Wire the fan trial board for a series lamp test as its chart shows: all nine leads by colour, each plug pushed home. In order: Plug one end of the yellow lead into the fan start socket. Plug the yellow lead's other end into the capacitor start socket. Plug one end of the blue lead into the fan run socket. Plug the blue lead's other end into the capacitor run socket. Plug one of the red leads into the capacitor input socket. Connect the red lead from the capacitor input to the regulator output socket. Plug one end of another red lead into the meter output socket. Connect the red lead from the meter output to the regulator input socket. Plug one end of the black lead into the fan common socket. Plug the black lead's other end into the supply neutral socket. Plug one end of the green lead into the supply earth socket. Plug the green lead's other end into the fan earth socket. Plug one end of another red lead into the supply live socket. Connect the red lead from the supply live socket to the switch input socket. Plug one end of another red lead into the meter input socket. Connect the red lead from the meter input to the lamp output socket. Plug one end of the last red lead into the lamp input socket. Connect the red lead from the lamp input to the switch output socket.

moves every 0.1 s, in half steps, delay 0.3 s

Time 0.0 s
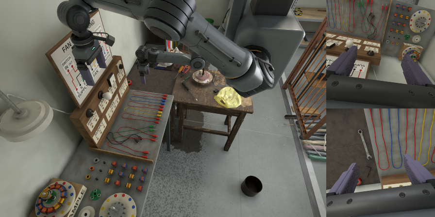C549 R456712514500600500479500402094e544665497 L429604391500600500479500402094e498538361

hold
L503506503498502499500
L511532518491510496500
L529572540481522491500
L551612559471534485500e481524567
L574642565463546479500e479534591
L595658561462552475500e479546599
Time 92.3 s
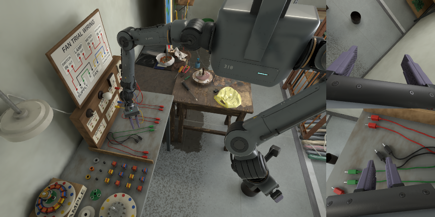C549 R443739421526573436406504466024e448613471 L578661306552585502539478411094e597556328

R498500501
hold
R503502497
R510510484500502500500
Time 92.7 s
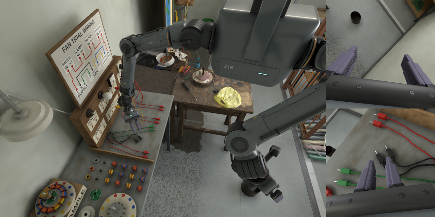C549 R444744418532571437411500455024e450620469 L578661306552585502539478411094e597556328

R517520474500504500500
R516528472
R512530479
R507524489
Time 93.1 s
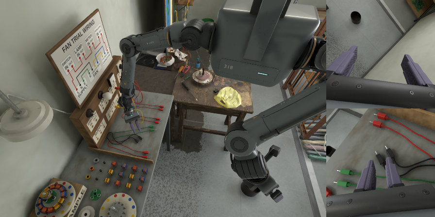C549 R445744417531571437410500456024e450620469 L578661306552585502539478411094e597556328

R503518495500500500476
hold
hold
R498500501
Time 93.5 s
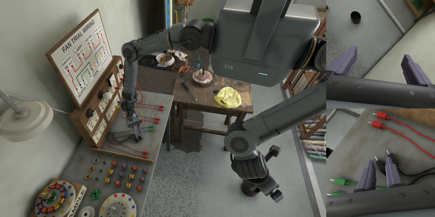C549 R448750412531571436410500457024e452626467 L578661306552585502539478411094e597556328

hold
hold
hold
hold
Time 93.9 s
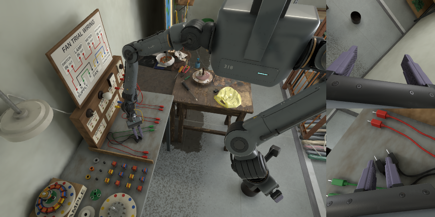C549 R448752412531571436410500457017e452628467 L578661306552585502539478411094e597556328

R500496500
R501480502
R497460505501504502500
R492448513508520499500
R491444518516538499500
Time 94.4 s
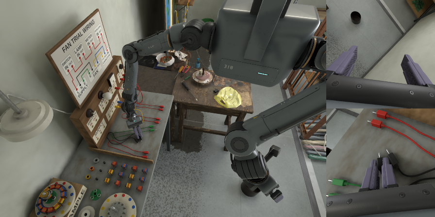C549 R448751412531571436410500457012e452627467 L578661306552585502539478411094e597556328

R490448522521554500500
R487454525521564500500
R482458529518568498500
R477460533515570499500
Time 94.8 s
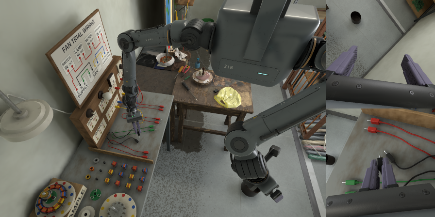C549 R446739415517576438403503477012e448614471 L578661306552585502539478411094e597556328

R474464538513570502500
R471468541511570503500
R465472543508570504500
R462478546506570504500
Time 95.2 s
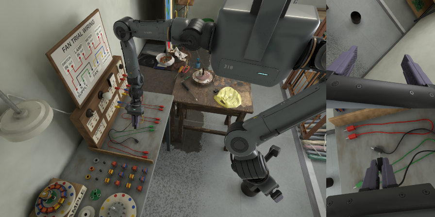C549 R442730422487584448404503529012e446599472 L578661306552585502539478411094e597556328

R459482547504572507500
R455488548502572508500
R451494550501570510500
R448500548498570513500
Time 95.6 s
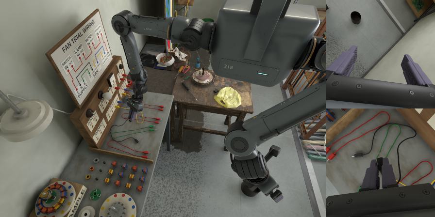C549 R434724432461586467433498574012e446592472 L578661306552585502539478411094e597556328

R448510546497568518500
R447518544496566520500
R449524538495558523500
R450528533496548520500
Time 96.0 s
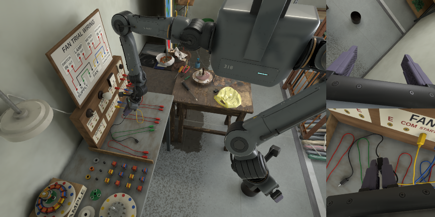C549 R423724442443581492480496598012e446592472 L578661306552585502539478411094e597556328

R458530526498530513500
R466528517500512506500
R480518509
R494506502500500500500
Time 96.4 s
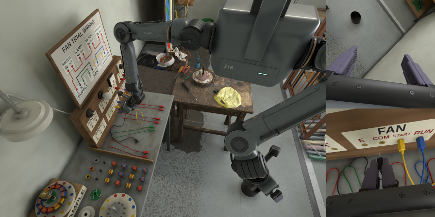C549 R412729450432572514520500598012e446602471 L578661306552585502539478411094e597556328

R500500500
hold
hold
R495500504
R491500505
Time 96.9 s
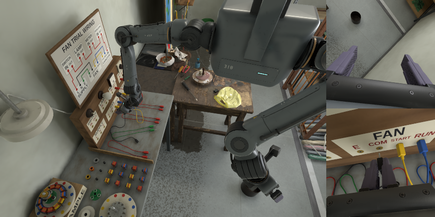C549 R409732452431571516523500597012e447607470 L578661306552585502539478411094e597556328

R487500506
R483500506
R478500505
R478498505
R473498507
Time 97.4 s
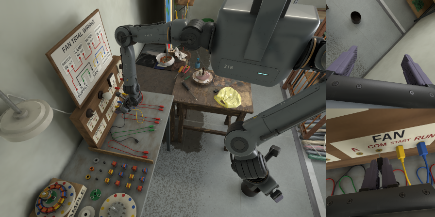C549 R407732453431571516523500597012e447607471 L578661306552585502539478411094e597556328

R469496508
R471496507
hold
hold
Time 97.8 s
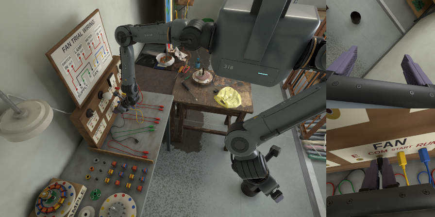C549 R404732454432571516523500597012e447606471 L578661306552585502539478411094e597556328

R489498504
R498500501501502504514
R500500500501502504509
hold
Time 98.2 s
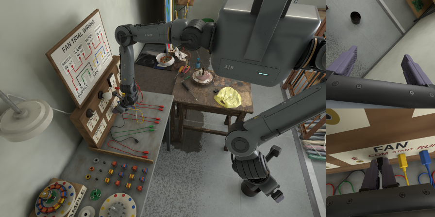C549 R403732454433572516523500597012e447606471 L578661305552585502539478411094e597556328

hold
hold
hold
R504498499500500500503
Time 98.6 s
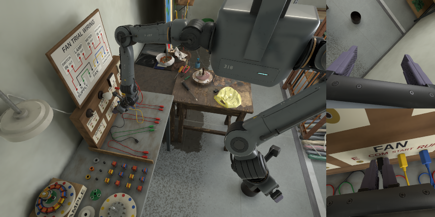C549 R403732454432571517524500597021e447607470 L578661306552585502539478411094e597556328

R518488496
R534476493497498499500
R550470486491490492500
R556472480483480487500
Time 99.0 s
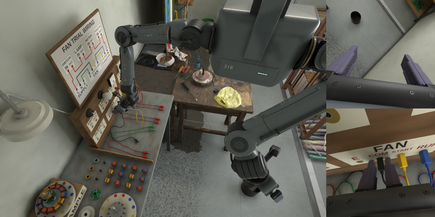C549 R403732454431571517524500597021e447607470 L578661306552585502539478411094e597556328

R549482476475470481500
R538490475468460479500
R534494470465448484500
R536498463463438491500
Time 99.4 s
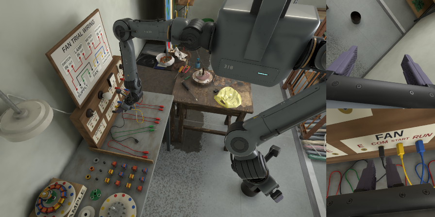C549 R413726451434575507516505599024e446598472 L578661306552585502539478411094e597556328

R538504454463434497500
R536510448468430506500
R535514447473428515500
R535518445480430521500
